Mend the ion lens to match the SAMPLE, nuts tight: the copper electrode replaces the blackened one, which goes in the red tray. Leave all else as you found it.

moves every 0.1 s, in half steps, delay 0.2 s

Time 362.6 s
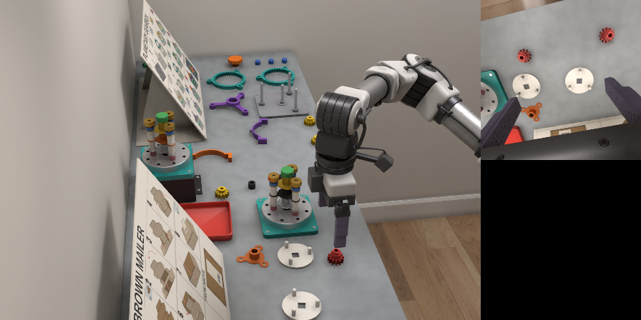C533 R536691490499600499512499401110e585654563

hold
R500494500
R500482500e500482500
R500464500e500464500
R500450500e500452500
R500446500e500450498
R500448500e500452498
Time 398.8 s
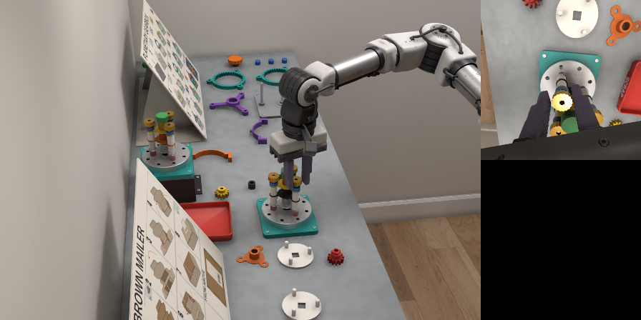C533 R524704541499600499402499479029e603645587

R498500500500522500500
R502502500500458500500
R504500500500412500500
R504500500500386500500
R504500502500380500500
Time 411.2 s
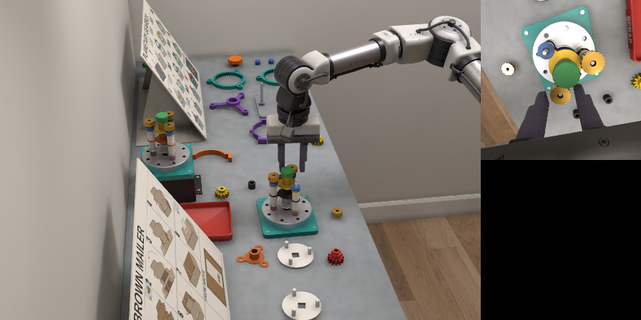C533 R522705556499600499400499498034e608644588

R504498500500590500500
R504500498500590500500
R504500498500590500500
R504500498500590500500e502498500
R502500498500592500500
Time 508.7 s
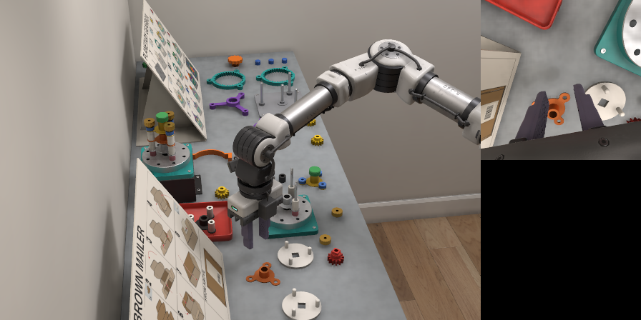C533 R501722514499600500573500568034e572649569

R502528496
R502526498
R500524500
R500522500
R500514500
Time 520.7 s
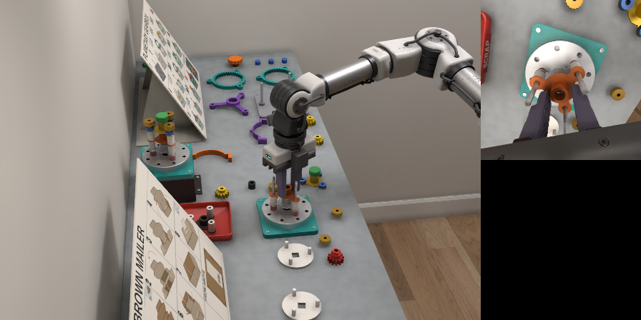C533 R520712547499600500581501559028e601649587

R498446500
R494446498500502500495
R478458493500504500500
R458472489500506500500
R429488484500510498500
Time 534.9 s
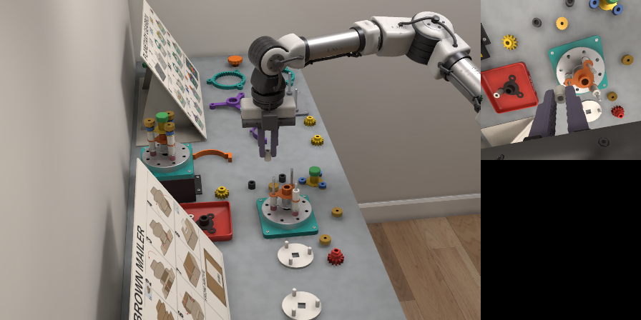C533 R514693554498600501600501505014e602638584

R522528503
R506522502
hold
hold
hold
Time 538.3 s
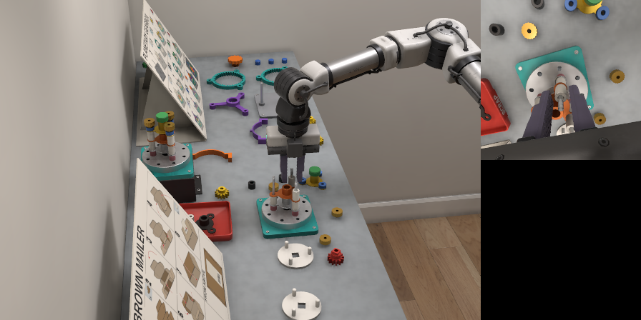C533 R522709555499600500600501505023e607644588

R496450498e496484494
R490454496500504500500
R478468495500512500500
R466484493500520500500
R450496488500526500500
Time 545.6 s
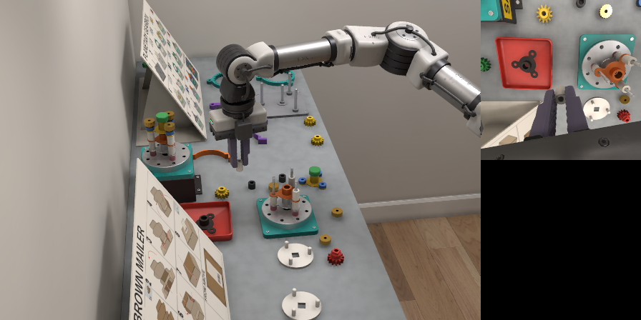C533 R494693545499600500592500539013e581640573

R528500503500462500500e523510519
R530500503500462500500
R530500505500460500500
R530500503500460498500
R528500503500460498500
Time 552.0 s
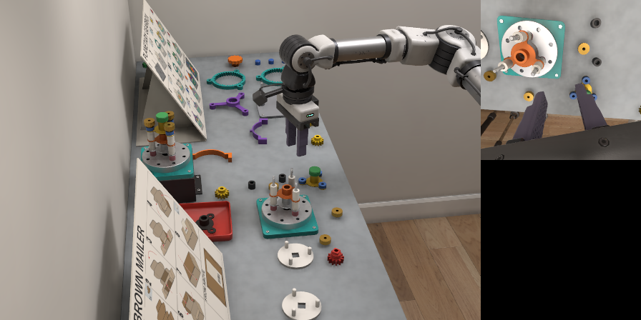C533 R526698567499600500453499588038e614651592

R523500531500462500500
R525500531500462500500
R525500531500462500500
R525502531500462498500
R523506529500462498500
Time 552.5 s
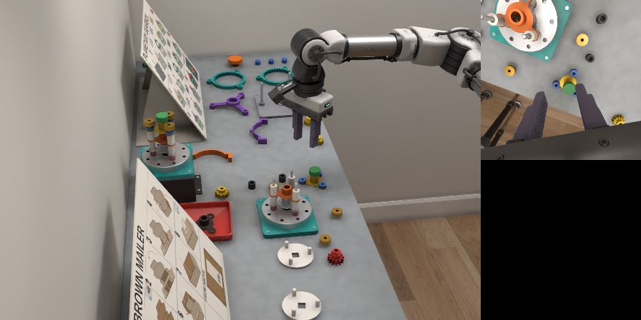C533 R532698575499600500426499567038e622653594

R521514527500464500500
R517534523500472500500
R513556518500480500500
R506574508500488500500
R502576504
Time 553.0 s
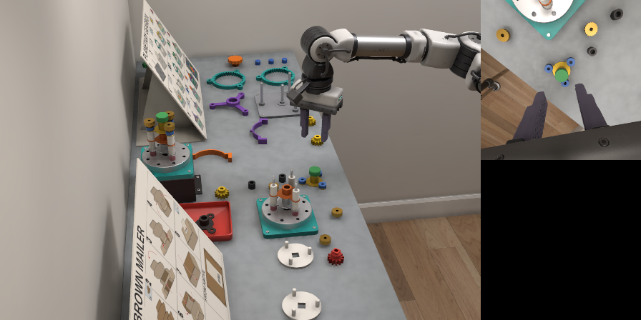C533 R538702582499600500410499543038e627658595

R502562502e502536502
R500542500e504530502
R500522500
hold
hold
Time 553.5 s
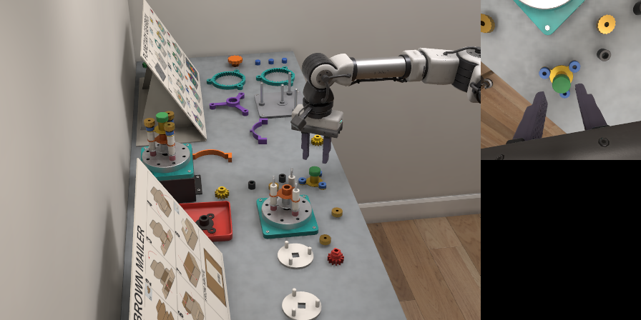C533 R538717583499600500408499540038e628666596

hold
R500510500
R500522500500502500500
R500530500
R500530502
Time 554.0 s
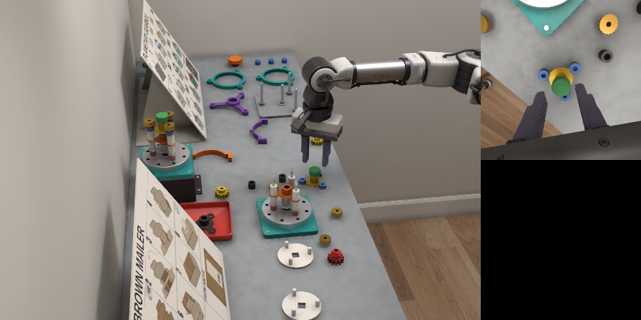C533 R538720583499600500408499540038e628667596

R500528502
R500524500
R500514500
R500506500
hold
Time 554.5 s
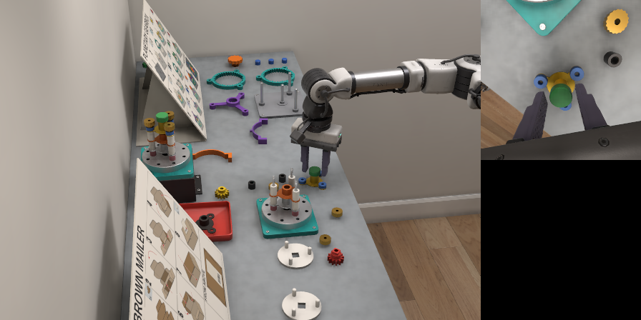C533 R538726583499600500409499541038e628670596

R500500500500500500462
hold
hold
hold
hold
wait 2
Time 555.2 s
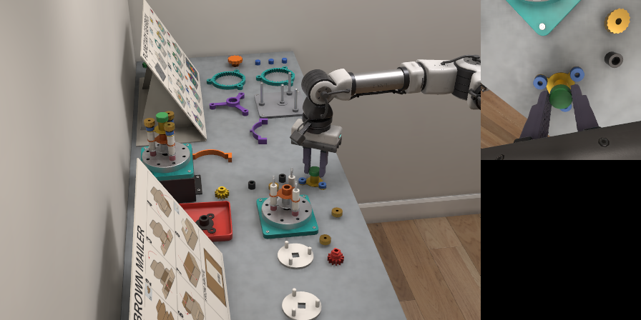C533 R538726583499600500409499541027e628670596

hold
R500488500
R500472500
R500448500
R498428500
R498408500
R498396498
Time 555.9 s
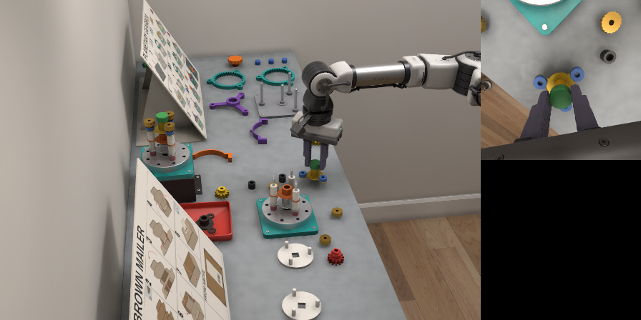C533 R538717584499600500409499541027e628665596

R496394488
R487402476e480422487
R472424453e469430485
R462448433e451448484
R453474416
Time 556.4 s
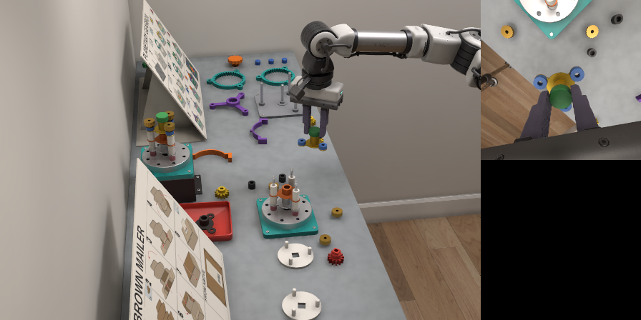C533 R535693579499600500409499541027e624649593

R449490408
R447498406
R449500412
R460506427
R470514445
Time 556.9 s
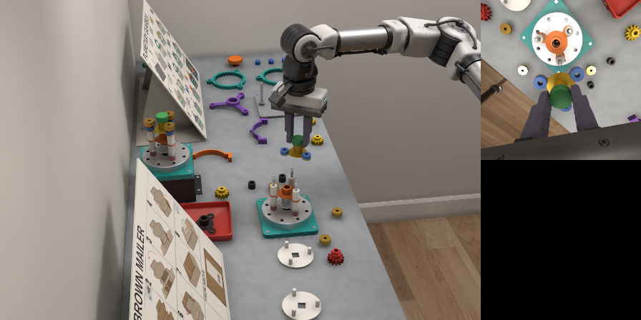C533 R523690556499600500409499540027e607644588

R483522469
R492526486
R498518498
R500506500
hold
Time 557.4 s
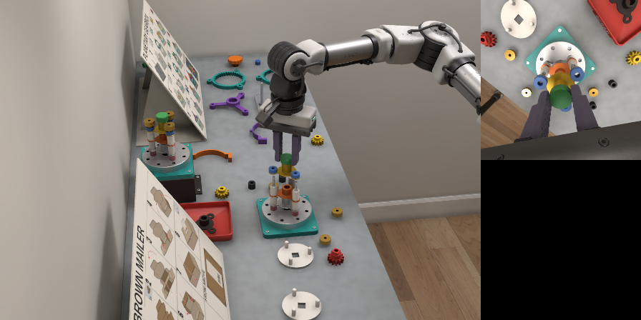C533 R518695548499600500409499541027e601646587

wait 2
R502504502
R504508502
R504510500
R502510500
R500514500
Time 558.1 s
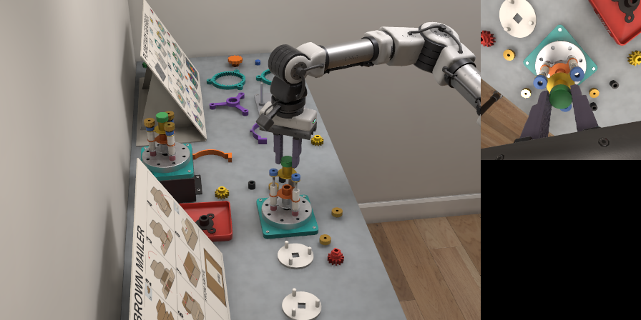C533 R519696549499600500409499541027e601647587

R500514500
hold
R500502500
hold
hold
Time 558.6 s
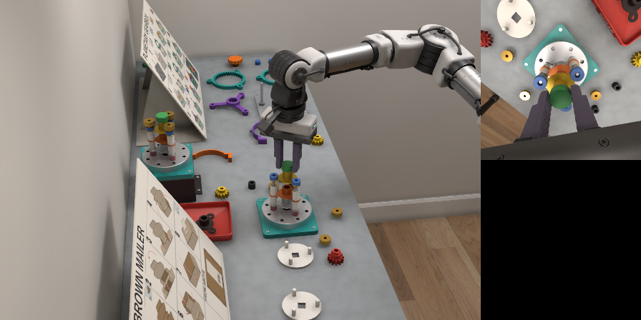C533 R519698549499600500409499540027e601648587

R500510500
R500518500
R500522500
R500516500500500500511
hold
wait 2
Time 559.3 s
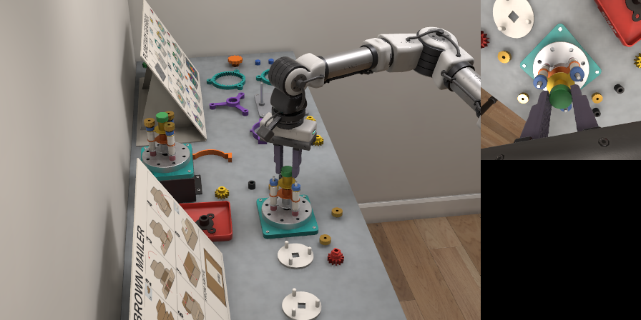C533 R519702549499600500409499540027e601650588

hold
hold
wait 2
R500486500
R500472500500498500496
R502460500502496500500
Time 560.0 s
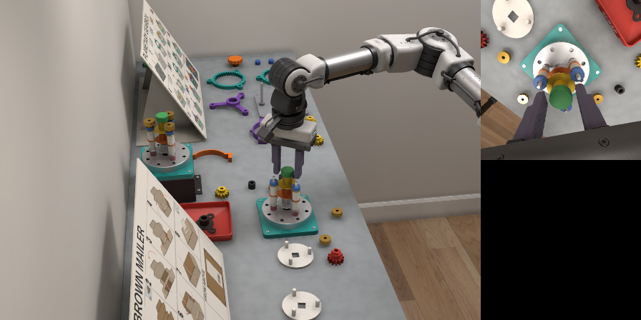C533 R519702548499600500409499540038e601649588

R506460500502492500500
R512472500500484500500
R518488499498474500500
R524498501500466500500
R528500501500462500500
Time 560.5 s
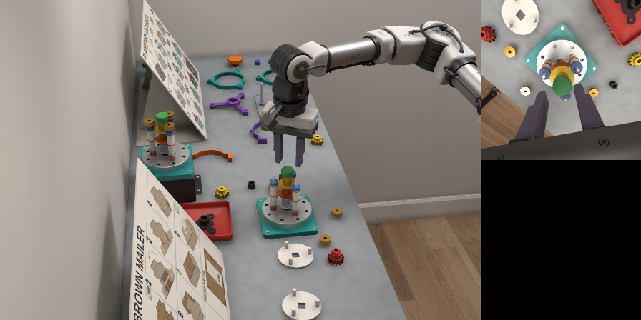C533 R521694548499600500406499533034e603646587

R530500501500462498500
R530500499500460498500
R530500501500460500500
R530500501500460500500
R530500501500460500500
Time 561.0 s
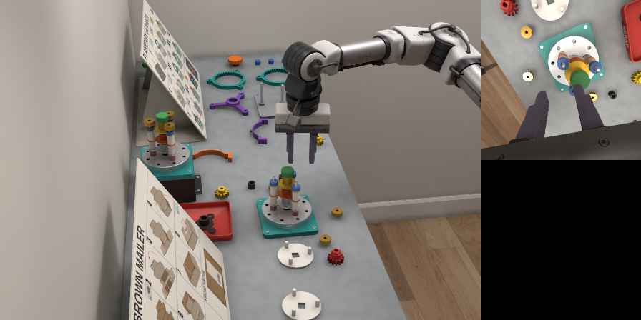C533 R528694549499600500400499500034e609649590

R530502499500460500500
R530502501500460500500
R530500501500460498500
R530498501500460498500e528486503
R530500501500460498500e532476501
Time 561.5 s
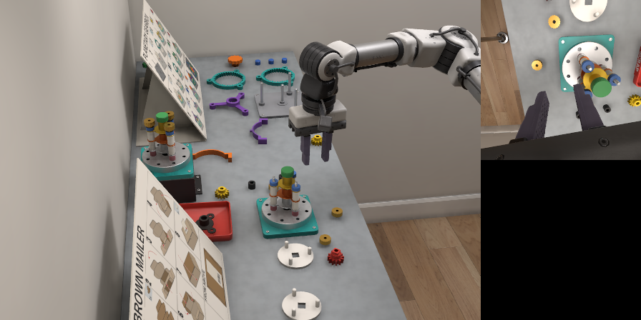C533 R535694549498600500406499465034e615651592

R530500501500460500500e530488503
R530500499500460500500e526510507
R530500501500460500500e524516507
R530504501500460500500e524514505
R526518501500464500500
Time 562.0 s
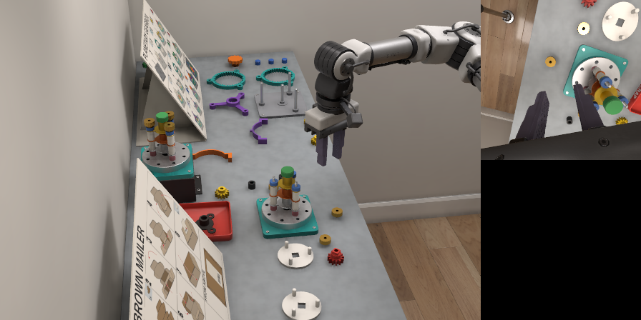C533 R543694549499600500424499434034e622650593

R522538499500472498500
R514566500500482498500
R508588500500490500500
R504596500500494500500
R500588500
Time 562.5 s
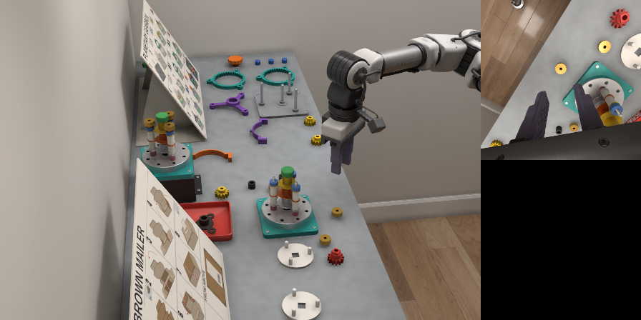C533 R548704549499600500443500418034e626658595

R500568500500500500500
R500546500
R500522500
hold
hold
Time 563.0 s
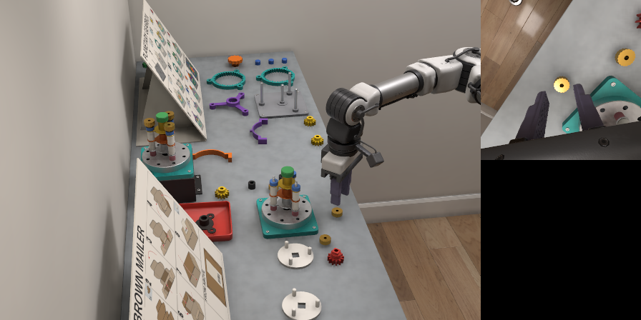C533 R549721549499600500444500417034e627666595

hold
R500510502
R500520502
R500526500
R500528500
R500528500
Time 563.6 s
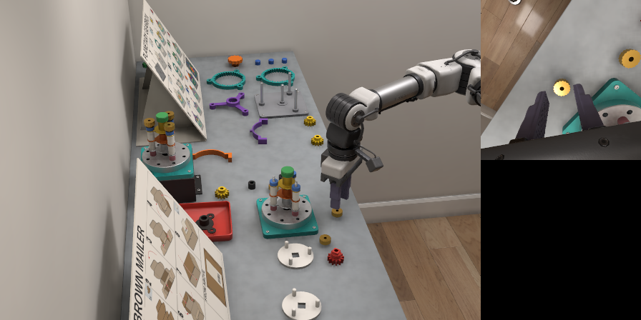C533 R549724549499600500444500417034e627667595

R500526500
R500522500
R500518500
R502512500
hold
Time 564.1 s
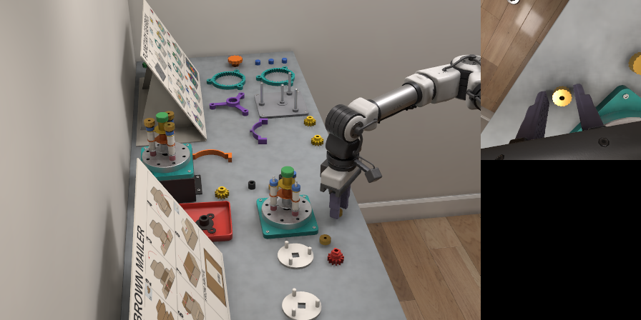C533 R549731549499600500444500417034e627670595

R500500500
R498500500500500500466
hold
R500500500
hold
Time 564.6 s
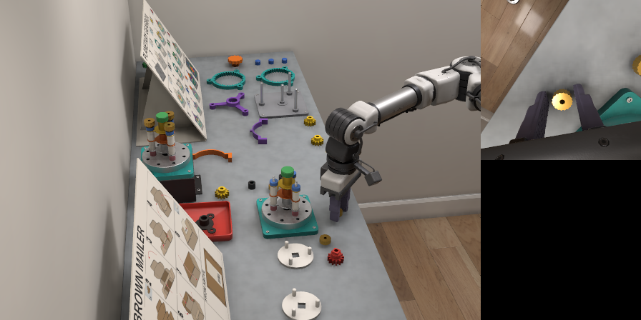C533 R549732549499600500444500417034e627671595

hold
hold
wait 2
R500486500
R500470500
R500448500
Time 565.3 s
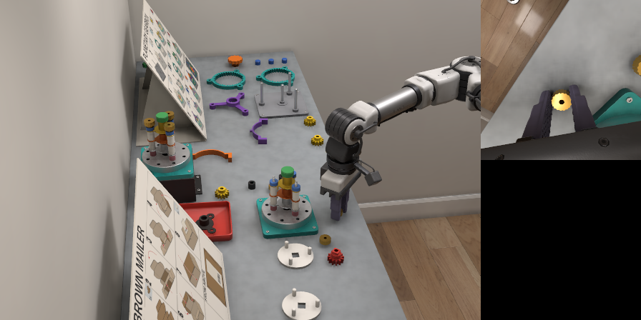C533 R549732549499600500444500417024e627670595

R500432500498500500500
R500412500e502466500
R500398500
R496392498500498500500
R488396496500496500500
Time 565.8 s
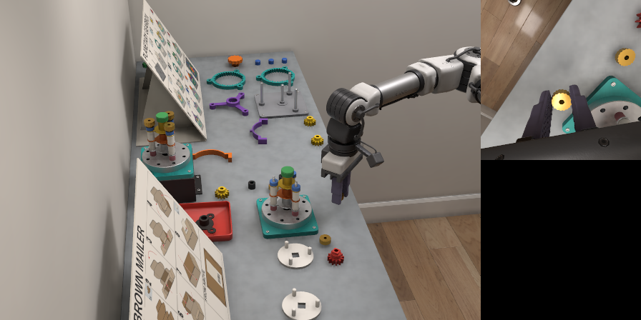C533 R549715549499600499444499417024e627662595

R474416493500488500500
R458438487500482500500e455450485
R439466482500476500500e443446480
R427484480502470500500e431462478
R425496478500470500500e427488480
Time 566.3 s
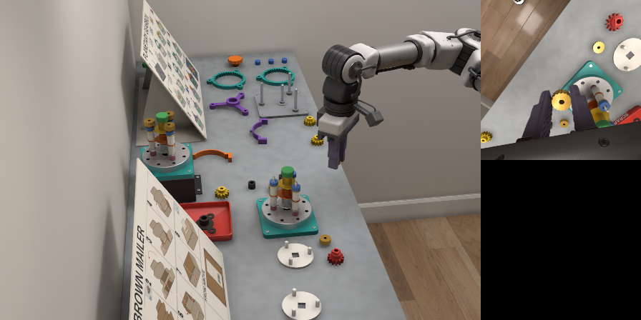C533 R542694547499600500452499412024e618649592

R431502482500472502500
R447512486500478502500
R464524489500484502500
R480532495500492500500
R492530498
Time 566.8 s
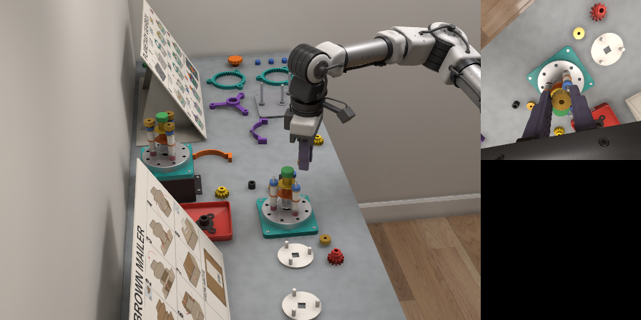C533 R526694543499600500474499403024e604649588

R498520500
hold
hold
hold
R502504500
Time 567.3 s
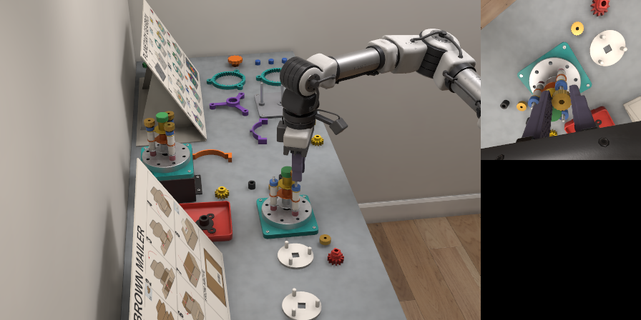C533 R524699542499600499476499403024e602651588

R502508500
R500512500
R500512500
R500514500
R500514500
R500514500
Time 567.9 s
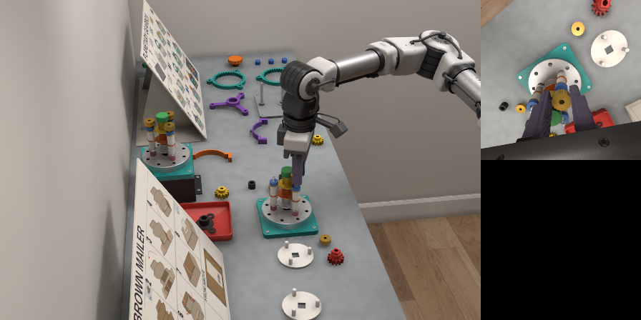C533 R525702542499600499476499403024e603652589

R500512500
hold
hold
R502502500500500500500
hold
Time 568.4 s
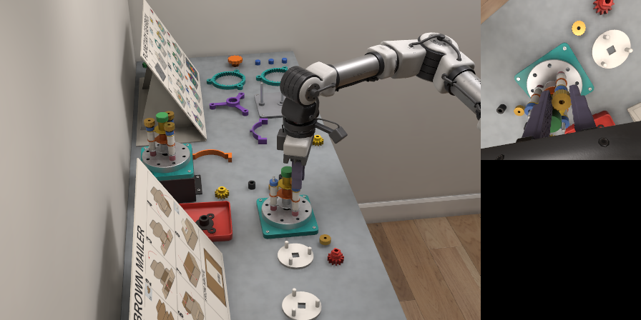C533 R524704542499600500476499403024e603653589

hold
R500500498500542500500
R500500498500584500500
R500500496500608500500
R498500496500610500500
R498500498500610500500
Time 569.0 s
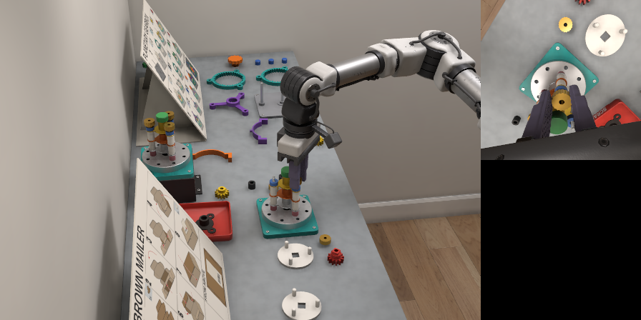C533 R524704542499600500435499424024e603651588

R498500498500610500500
R498500500500610500500
R498500500500604500510
R498500500500568500505
R500498500500522500500
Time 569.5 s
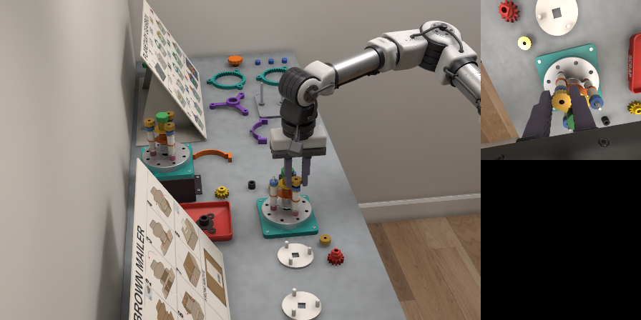C533 R523704541499600500400499508024e602645587

R502498500500458500500
R504498500500410500500
R504500500500386500500
R504500502500380500500
R504500504500380500500
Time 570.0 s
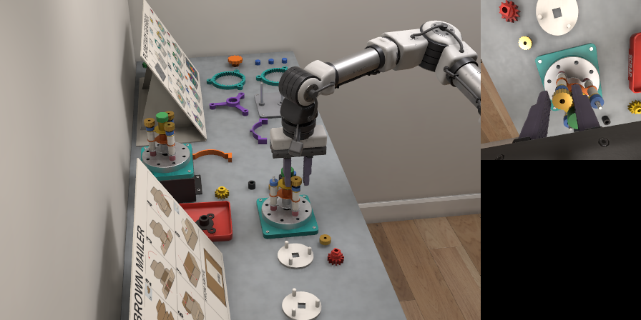C533 R524704541499600500405499470029e603647588

R504502504500380500500
R502500504500380500500
R500500504502388500486
R500500502502428500500
R500500500500478500500
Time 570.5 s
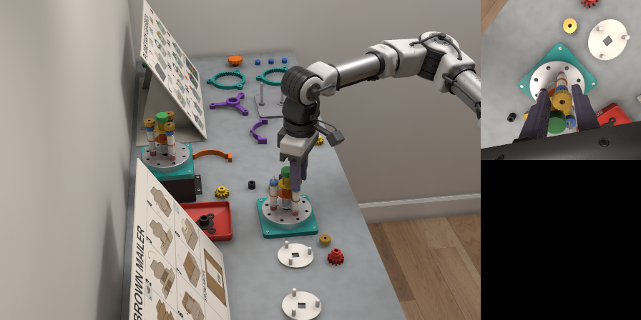C533 R524704542499600500476499403029e603654589

R500500498500542500500
R500500496500588500500
R498500496500614500500
R498500496498618500500
R496500498500620500500
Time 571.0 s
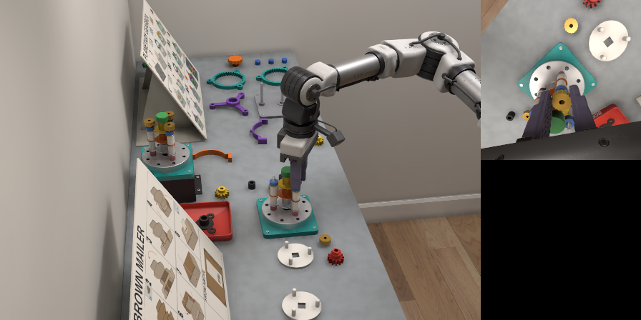C533 R524704542499600500443499418024e602651588

R496500498500620500500
R496500500500620500500
R496500500500612500510
R498500502500574500505
R500500500500524500500
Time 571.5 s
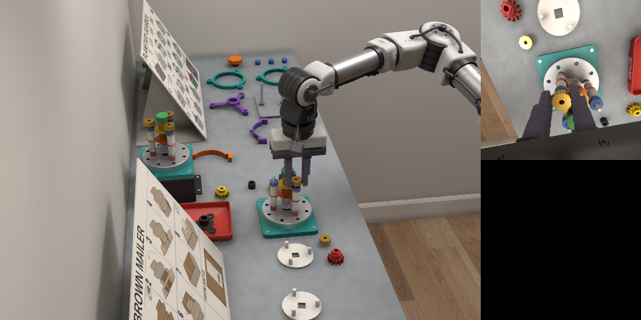C533 R523704541499600500400499507024e602645587

R502500500500460500500
R504500500500410500500
R504500502500384500500
R504500502500380500500
R504500502500380500500
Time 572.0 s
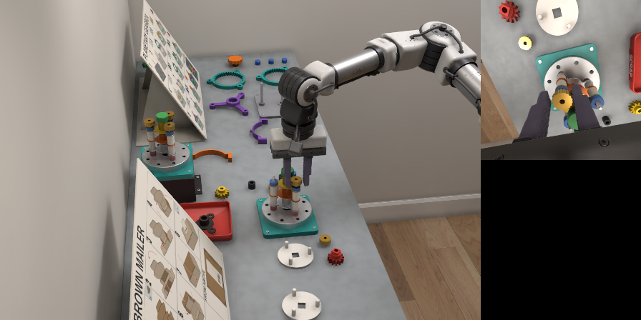C533 R524704541499600500405499470029e602648588

R504500502500380500500
R502500504500380500500
R502500504500388500486
R500500504500428500500
R500500500500478500500
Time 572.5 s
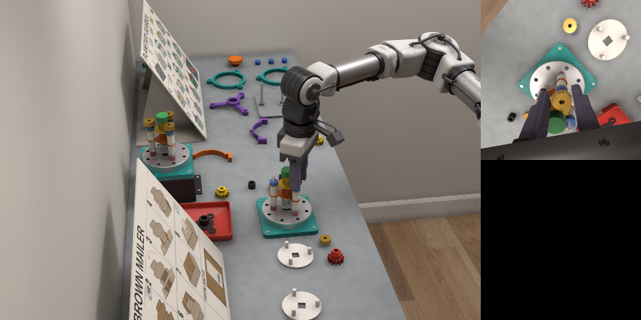C533 R525704542499600500476499403029e603654589

R500500498500542500500
R500500496500588500500
R498500496500614500500
R498500496500620500500
R496500498500620500500
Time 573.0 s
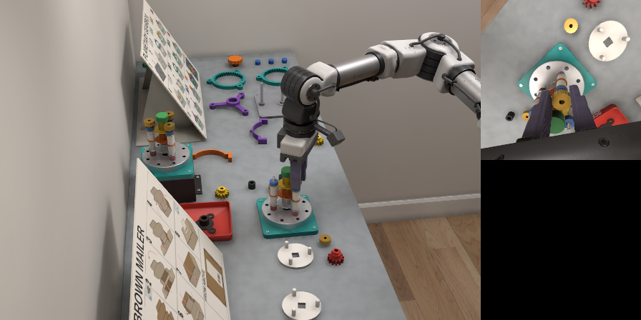C533 R524704542499600500443499418024e603652589

R496500498500620500500
R496500500500620500500
R496500500500612500510
R498500500500574500505
R500500500500524500500
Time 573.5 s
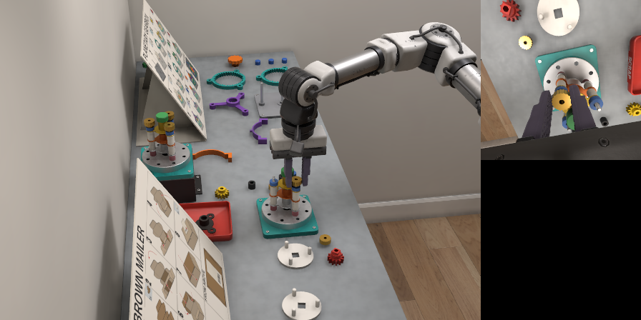C533 R523704541499600500400499507024e602646587

R502500500500460500500
R504500500500410500500
R504500502500384500500
R504500502500380500500
R504500502500380500500
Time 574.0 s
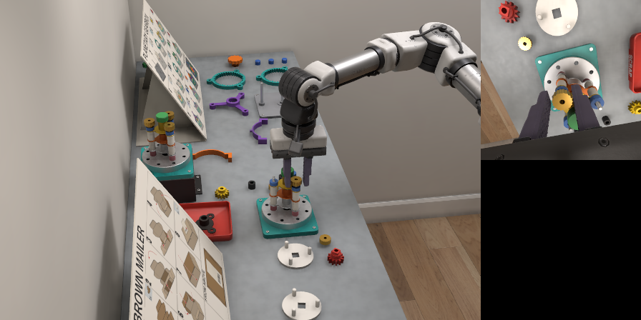C533 R524704541499600500405499470029e602648588

R504500504500380500500
R502500504502380500500
R502500504502388500486
R502500502500426500500
R500500502500478500500
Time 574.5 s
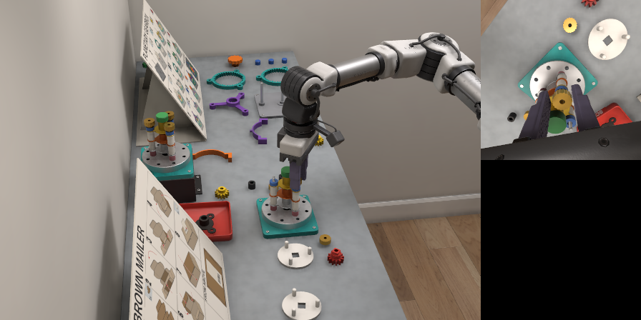C533 R525704542498600500476500403029e602654589

R498500500500542500500
R498500496500590500500
R498500496500614500500
R496500496500620500500
R496500498500620500500
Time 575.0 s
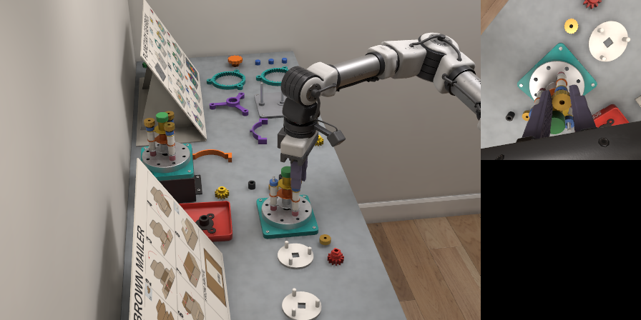C533 R524704542498600500443499418023e603652589

R496500500500620500500
R496500500498620500500
R496500502498612500510
R498500502500574500506
R500500502500532500500
